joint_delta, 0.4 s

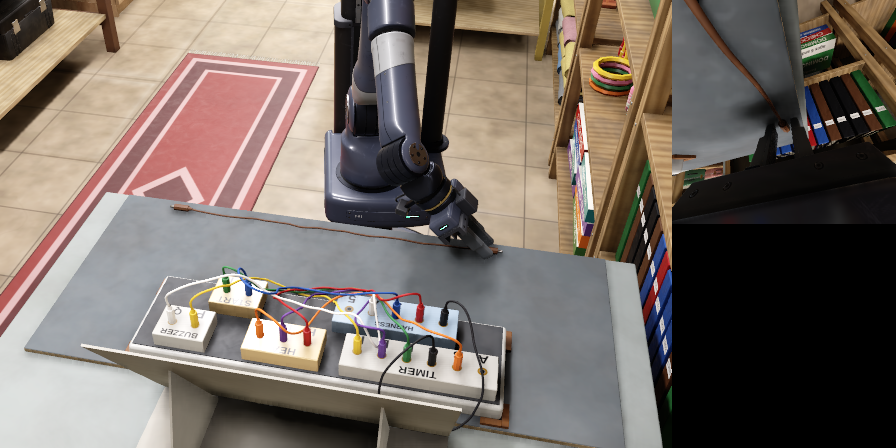R joints -3 25 99 54 56 75, 484 176 150, 15 69 -71, -97 22 1, 22. Torso joints 297. Base. Camera 1468 -109 1022, -77 2 -64, 2 100 1

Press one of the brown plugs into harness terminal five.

R500504497499503497478 B500500500
